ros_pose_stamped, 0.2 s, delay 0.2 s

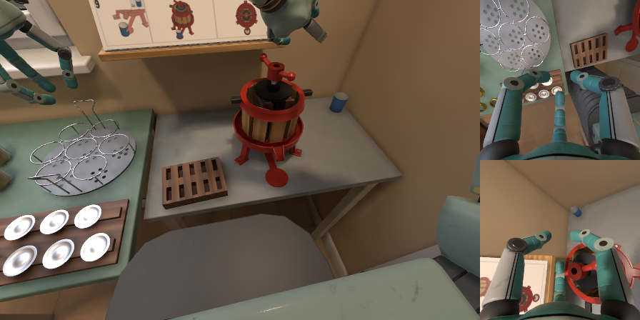R 535 -248 383, 48 -73 -48, -43 29 -86, 54, tips 0 -25 149, 23 14 148, -47 27 148. L 485 259 329, 6 -15 -99, 31 -94 16, 37, tips 0 27 146, 22 -13 146, -23 -13 146. Base. Head -11 51. Camera 100 -14 523, 61 -12 -78, -19 -98 0
right_pose: {position: {x: 0.5349, y: -0.2476, z: 0.3831}, orientation: {x: -0.328, y: 0.797, z: -0.498, w: 0.098}}
right_gripper: {position: 0.0545}
right_thumb: {thumb_x: 0.0000, thumb_y: -0.0246, thumb_z: 0.1494}
right_index: {index_x: 0.0232, index_y: 0.0136, index_z: 0.1485}
right_middle: {middle_x: -0.0469, middle_y: 0.0271, middle_z: 0.1476}
left_pose: {position: {x: 0.4846, y: 0.2585, z: 0.3288}, orientation: {x: 0.984, y: 0.160, z: 0.016, w: 0.080}}
left_gripper: {position: 0.0370}
left_thumb: {thumb_x: 0.0000, thumb_y: 0.0272, thumb_z: 0.1462}
left_index: {index_x: 0.0225, index_y: -0.0135, index_z: 0.1461}
left_middle: {middle_x: -0.0225, middle_y: -0.0131, middle_z: 0.1461}
base: {forward: 0.0000, left: 0.0000, turn_left: 0.000}
head: {pan: -0.195, tilt: 0.891}

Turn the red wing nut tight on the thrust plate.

right_pose: {position: {x: 0.5350, y: -0.2475, z: 0.3831}, orientation: {x: -0.328, y: 0.797, z: -0.498, w: 0.098}}
right_gripper: {position: 0.0518}
right_thumb: {thumb_x: 0.0000, thumb_y: -0.0079, thumb_z: 0.1468}
right_index: {index_x: 0.0124, index_y: 0.0074, index_z: 0.1483}
right_middle: {middle_x: -0.0690, middle_y: 0.0400, middle_z: 0.1435}
left_pose: {position: {x: 0.4846, y: 0.2586, z: 0.3287}, orientation: {x: 0.984, y: 0.160, z: 0.016, w: 0.080}}
left_thumb: {thumb_x: 0.0000, thumb_y: 0.0277, thumb_z: 0.1469}
left_index: {index_x: 0.0223, index_y: -0.0131, index_z: 0.1460}
left_middle: {middle_x: -0.0227, middle_y: -0.0131, middle_z: 0.1460}
base: {forward: 0.0000, left: 0.0001, turn_left: 0.000}
